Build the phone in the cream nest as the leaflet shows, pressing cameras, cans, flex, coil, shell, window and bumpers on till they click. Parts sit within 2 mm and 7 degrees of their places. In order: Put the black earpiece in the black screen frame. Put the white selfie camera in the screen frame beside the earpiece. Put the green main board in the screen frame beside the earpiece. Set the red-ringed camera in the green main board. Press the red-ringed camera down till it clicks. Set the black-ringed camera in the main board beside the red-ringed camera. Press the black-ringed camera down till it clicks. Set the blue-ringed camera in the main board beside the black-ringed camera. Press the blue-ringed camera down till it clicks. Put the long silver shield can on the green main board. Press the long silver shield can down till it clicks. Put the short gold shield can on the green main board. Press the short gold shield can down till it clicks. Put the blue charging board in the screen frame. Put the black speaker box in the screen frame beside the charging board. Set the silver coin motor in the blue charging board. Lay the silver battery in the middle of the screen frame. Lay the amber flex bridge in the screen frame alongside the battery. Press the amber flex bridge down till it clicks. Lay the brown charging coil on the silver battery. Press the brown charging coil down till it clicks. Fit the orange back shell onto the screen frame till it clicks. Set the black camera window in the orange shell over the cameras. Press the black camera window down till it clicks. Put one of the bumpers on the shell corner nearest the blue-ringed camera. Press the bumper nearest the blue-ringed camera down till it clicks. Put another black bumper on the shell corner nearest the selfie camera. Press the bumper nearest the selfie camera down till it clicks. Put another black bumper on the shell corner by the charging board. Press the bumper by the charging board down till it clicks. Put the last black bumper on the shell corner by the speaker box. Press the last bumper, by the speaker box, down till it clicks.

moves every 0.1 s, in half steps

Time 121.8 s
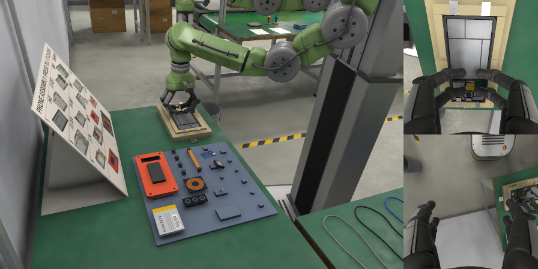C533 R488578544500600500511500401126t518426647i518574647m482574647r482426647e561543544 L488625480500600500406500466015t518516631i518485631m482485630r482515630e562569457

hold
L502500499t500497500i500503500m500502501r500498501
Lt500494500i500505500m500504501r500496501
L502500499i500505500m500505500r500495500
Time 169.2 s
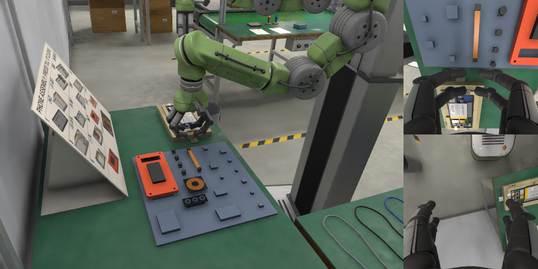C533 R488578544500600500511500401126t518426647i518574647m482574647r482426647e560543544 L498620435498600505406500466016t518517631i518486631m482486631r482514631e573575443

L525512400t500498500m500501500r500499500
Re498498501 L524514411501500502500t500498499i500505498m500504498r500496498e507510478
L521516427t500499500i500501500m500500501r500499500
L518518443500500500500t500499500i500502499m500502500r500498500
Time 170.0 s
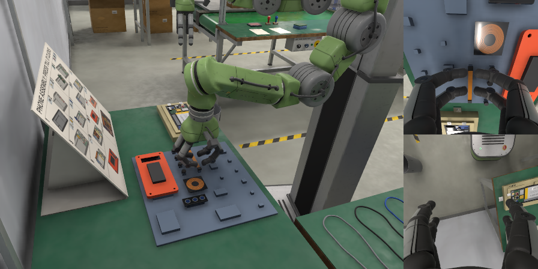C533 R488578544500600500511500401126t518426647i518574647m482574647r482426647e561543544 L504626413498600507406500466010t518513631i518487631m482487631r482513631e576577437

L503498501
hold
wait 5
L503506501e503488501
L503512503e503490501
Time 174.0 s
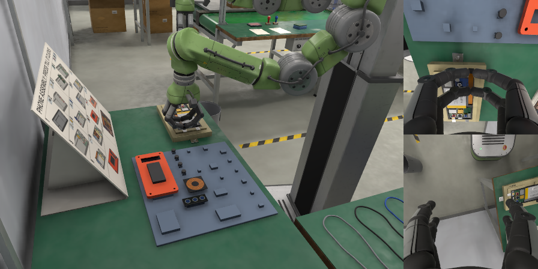C533 R488578544500600500511500401126t518426647i518574647m482574647r482426647e561543544 L491621454498600506406500466004t518510631i518490632m482494630r482507630e569574447

L483506565
L486510551
L492512532
L496512518
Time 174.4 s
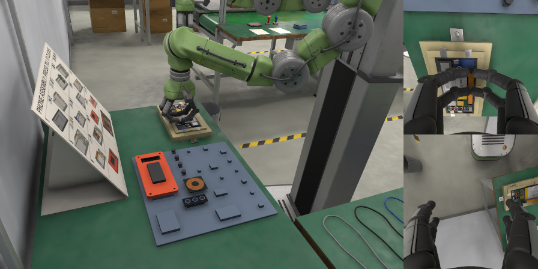C533 R488578544500600500511500401126t518426647i518574647m482574647r482426647e561543544 L488623463498600506406500466004t518510631i518490632m482494630r482507630e565573450

hold
L503502501
hold
hold
hold
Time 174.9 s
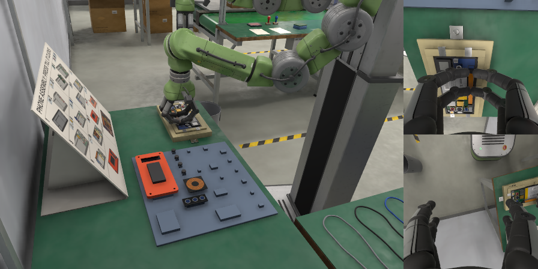C533 R488578544500600500511500401126t518426647i518574647m482574647r482426647e561543544 L488624464498600506406500466004t518510631i518490632m482494630r482507630e565573450

hold
L502502499503500497500
L502504499504500492500
L502506499
L500504500
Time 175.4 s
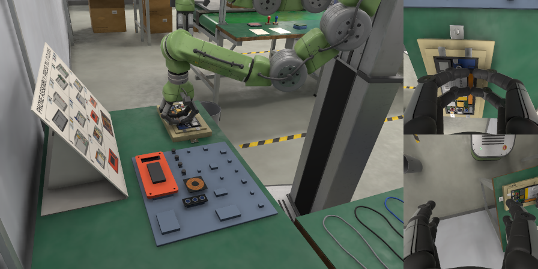C533 R488578544500600500511500401126t518426647i518574647m482574647r482426647e561543544 L488625464501600508406503466004t518510631i518490632m482494630r482507630e563573450

hold
Lt500498499i500506496
hold
hold
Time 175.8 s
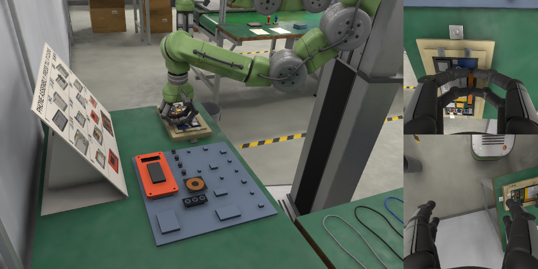C533 R488578544500600500511500401126t518426647i518574647m482574647r482426647e561543544 L488626464501600508406504466004t518510631i518490631m482494630r482507630e563573450

L502500499499498498500
L502502499
hold
hold
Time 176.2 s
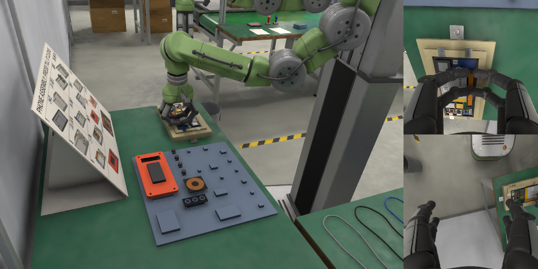C533 R488578544500600500511500401126t518426647i518574647m482574647r482426647e561543544 L488626464502600508406504465004t518511631i518490631m482494630r482507630e563573450

hold
L503498501496500499500
L503498501493498498500
L502498499493498498500
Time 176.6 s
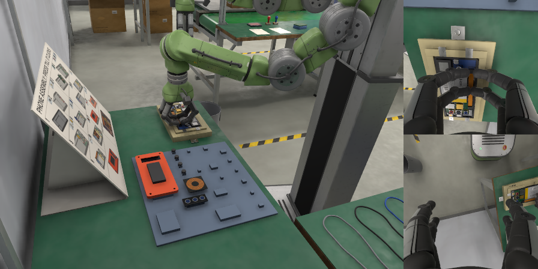C533 R488578544500600500511500401126t518426647i518574647m482574647r482426647e561543544 L488626464503600505407504464004t518511631i518490631m482494630r482507630e563572451

L502500499496500499500
hold
hold
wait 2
Lt500498499i500504498
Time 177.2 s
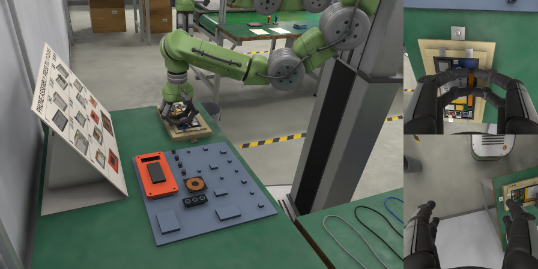C533 R488578544500600500511500401126t518426647i518574647m482574647r482426647e561543544 L488626464503600503407504464004t518511631i518490631m482494630r482507630e562572451

Lt500499500i500501500m500501500r500499500
Lt500501500i500499500m500499500r500501500
Lt500502500i500498500m500498500r500502500
Lt500503500i500497500m500498500r500502500
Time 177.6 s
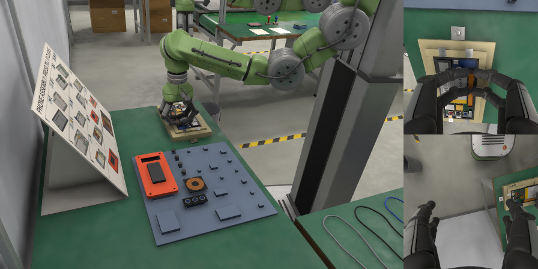C533 R488578544500600500511500401126t518426647i518574647m482574647r482426647e561543544 L488626464503600503407504464007t518512631i518489631m482492630r482508630e562572451

Lt500504499i500495499m500493500r500506500
Lt500503500r500506501
hold
Li500499500
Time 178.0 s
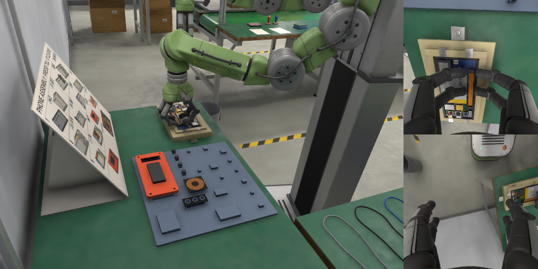C533 R488578544500600500511500401126t518426647i518574647m482574647r482426647e561543544 L488626464503600503407504464015t518516631i518485630m482486630r482514631e562572451

hold
L502496499m500499501r500501500
L500490500500494500500
L501482502500486500500
L499482503500476500500
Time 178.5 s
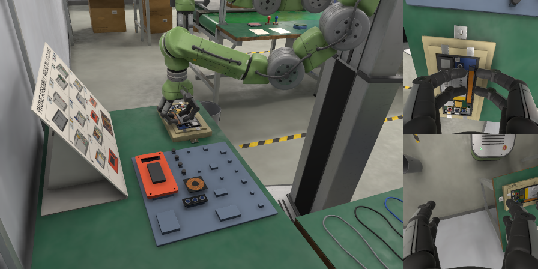C533 R488578544500600500511500401126t518426647i518574647m482574647r482426647e561543544 L488624464503600503409504458015t518516631i518485630m482485631r482515631e562572451

L497486503498468501500
L495490504498462501500
L495492504500460500500
L497496503500460500500
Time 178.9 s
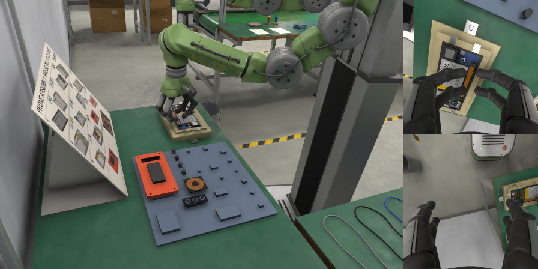C533 R488578544500600500511500401126t518426647i518574647m482574647r482426647e561543544 L486622465502600503424503435015t518516631i518485630m482485631r482515631e561572452

L497496503500460500500
L497496503499462503500
L495496504499462503500
L498498505498462501500
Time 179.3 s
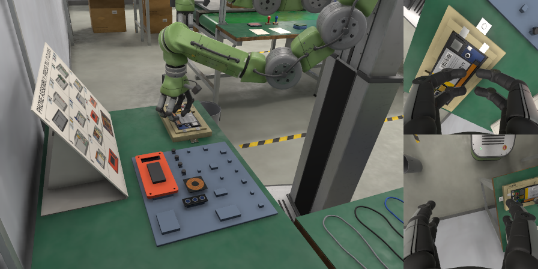C533 R488578544500600500511500401126t518426647i518574647m482574647r482426647e561543544 L485622466500600503445502417015t518516631i518485630m482485631r482515631e561572452

L496498506500460500500
L495500504500460500500
L495500504500462500500
L497500503500462500500
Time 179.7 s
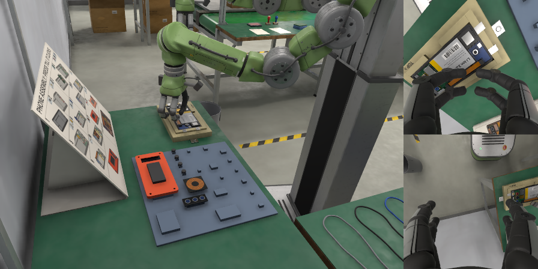C533 R488578544500600500511500401126t518426647i518574647m482574647r482426647e561543544 L484622467500600502470502405015t518516631i518485630m482485631r482515631e560572453

L497500503498462501500
L497500503498462501500
L498502505498462501500
L495502504500460500500
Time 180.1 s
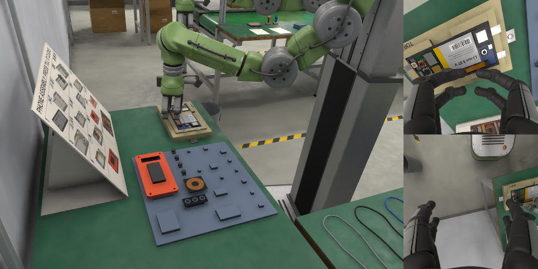C533 R488578544500600500511500401126t518426647i518574647m482574647r482426647e561543544 L483622468499600501498501400015t518516631i518485630m482485631r482515631e559572453

L495504504500460500500
L497504503500460500500
L497506503500462500500
L497510503500468500500
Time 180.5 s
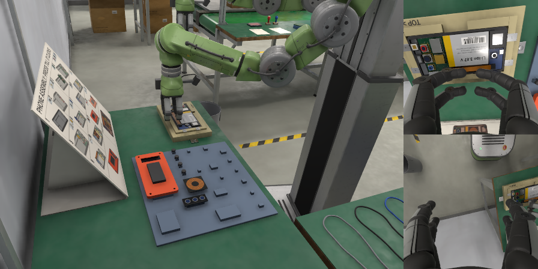C533 R488578544500600500511500401126t518426647i518574647m482574647r482426647e561543544 L482624468499600500526500403015t518516631i518485630m482485631r482515631e557572454

L499514503498476501500
L499508503498486501500
hold
L502498499
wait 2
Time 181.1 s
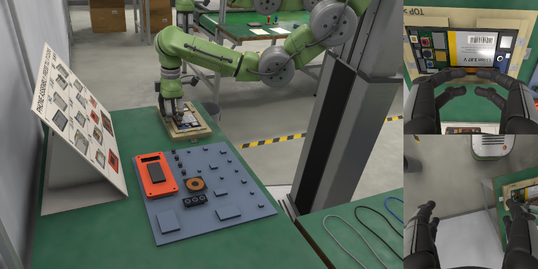C533 R488578544500600500511500401126t518426647i518574647m482574647r482426647e561543544 L481626469499600499534500406015t518516631i518485630m482485631r482515631e557572454

hold
L502502499
L504506499501498502500
L504510499501500502500
L506514498
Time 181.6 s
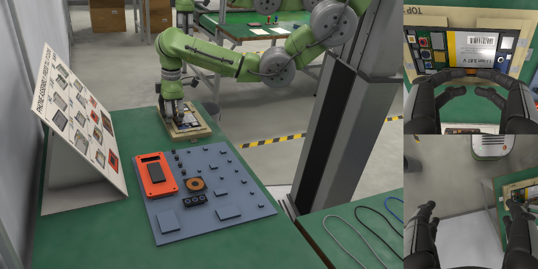C533 R488578544500600500511500401126t518426647i518574647m482574647r482426647e561543544 L481627469499600500535500406014t518515630i518485630m482485631r482515631e558572454

L508518499500502500500
L510526499t500500501
L510528499
L510528499t500501502m500501499r500499499
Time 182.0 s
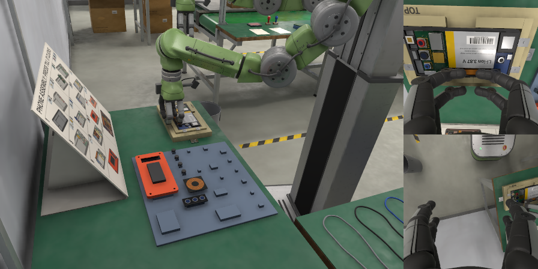C533 R489578544500600500511500401126t518426647i518574647m482574647r482426647e561543544 L481627469498600500534501406015t518515628i518485628m482485631r482515631e558572454

L510528499t500498501i500504500m500505497r500495497
L510526499t500496500i500507498m500509495r500491495
L506510498t500494500i500509498m500509496r500491496
L503494501
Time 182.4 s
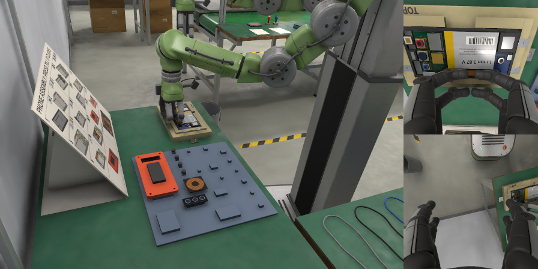C533 R488578544500600500511500401126t518426647i518574647m482574647r482426647e560543544 L482628468499600500534500406006t518512626i518490626m482493627r482507627e557572454

L499480503495500515500i500503501m500502500r500498500
L500470500491500529500t500505504i500493505m500492504r500508504
L504466499489500536500
L502470499488500534500r500507503
